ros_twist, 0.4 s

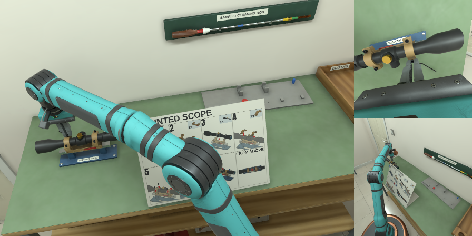R 633 628 967, 0 0 -100, 0 100 0, 7. Base. Camera -147 281 1757, 70 -6 -72, -15 -99 -7

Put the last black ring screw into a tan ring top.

twist: {linear: {x: 0.000, y: 0.000, z: 0.000}, angular: {x: 0.00, y: 0.00, z: 0.00}}
gripper: {position: 0.017}
cmd_vel: {linear: {x: 0.000, y: 0.000}, angular: {z: 0.000}}
